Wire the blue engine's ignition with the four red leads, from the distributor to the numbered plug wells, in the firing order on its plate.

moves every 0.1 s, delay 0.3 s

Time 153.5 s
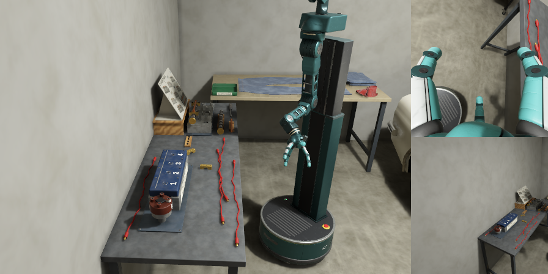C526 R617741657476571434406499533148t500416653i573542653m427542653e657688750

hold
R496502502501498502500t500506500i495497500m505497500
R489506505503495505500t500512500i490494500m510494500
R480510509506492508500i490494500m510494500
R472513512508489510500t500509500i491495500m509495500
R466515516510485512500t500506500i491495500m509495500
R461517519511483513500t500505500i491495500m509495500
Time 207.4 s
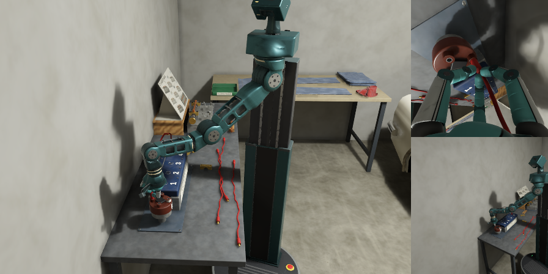C526 R438725569477585547452448571006t500484652i510506648m494503646e502659582

R501504500
R501499500
R501496500m518490486
Ri480489486
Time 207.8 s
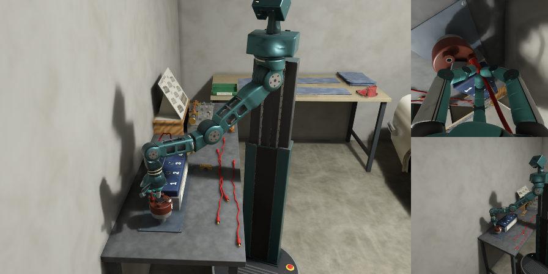C526 R438725569476585547452448571006t500484652i510506648m494503646e502659582

Rt500502499
R501498500t500502499
hold
Rt500490500i500500502m498501504
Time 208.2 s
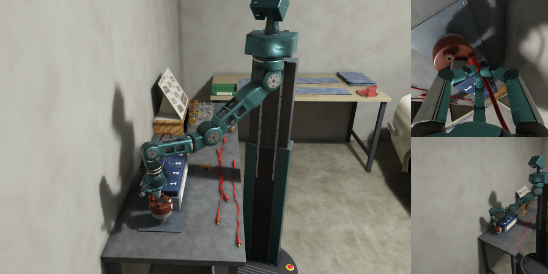C526 R438724569478586547451449571006t500484653i510506648m494503646e502660582

Rt500483498i508504504m489506506
Rt500482498i507504504
Rt500490500
Rt500499502
Rt500503502m498501501
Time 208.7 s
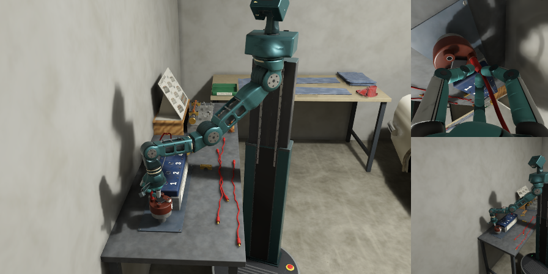C526 R438724569478586547451449571014t500477652i513507651m492505649e502660582

hold
Rt500502500
hold
hold
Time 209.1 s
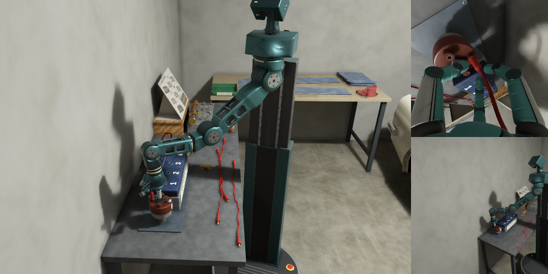C526 R438724569478585547451449571029t500469653i517510652m483510652e502660582

hold
hold
hold
R505495491500499501500
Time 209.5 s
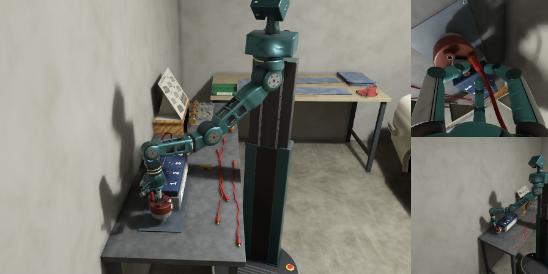C526 R438724569478585547451449570029t500470653i517510652m483510652e502660582

R511489482501498502500
R519484475501494506500
R523483475502490510500
R527486484503484512500
R527490497505480513500
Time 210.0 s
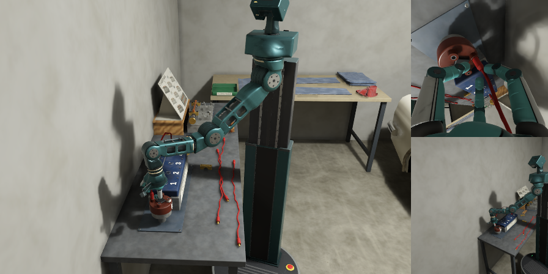C526 R440722566476585547451448570029t500470653i517510652m483510652e504661581

R524497511507478513500
R518501520509477511500
R513503525511477509500
R511504526513477507500
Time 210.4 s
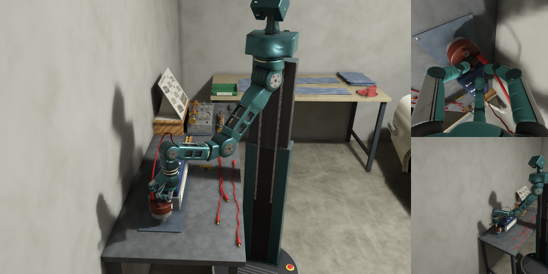C526 R450716559450576542446435554029t500470652i517510652m483510652e524678582

R510504528515478506500
R511503531516479504500
R513502534517480503500
R515502536518480501500
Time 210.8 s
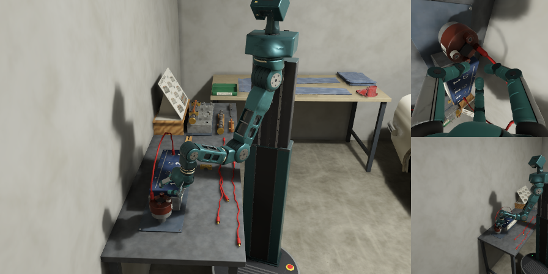C526 R455716567432564534442423528029t500470652i517510652m483510652e535686589

R517503538519481500500
R518505539519483498500
R521506539519484496500
R522506539519484495500
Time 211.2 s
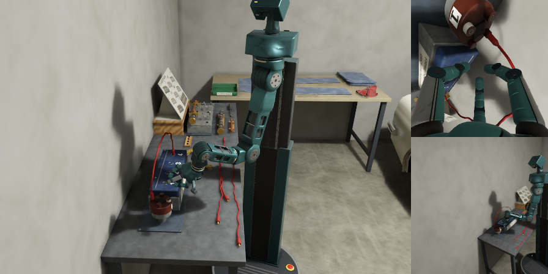C526 R460717580420555526442419492029t500470652i517510652m483510652e548691599

R523508540519485493500
R523510541519486491500
R523511543518488490500
R522513543517489488500
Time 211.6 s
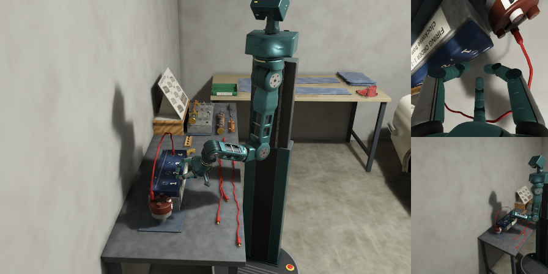C526 R470719598418553519444431453029t500470652i517510652m483510652e565694611

R521515544516490487500
R520517545516491485500
R518518545515492484500
R515519544514492483500
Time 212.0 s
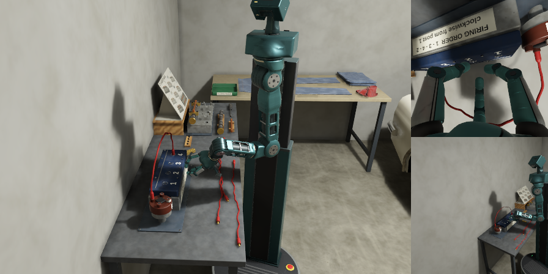C526 R479723613423560519445451432029t500470652i517510652m483510652e574693615

R513519541513492482500
R511517539512493482500
R509515533510494485500
R507512528508495487500
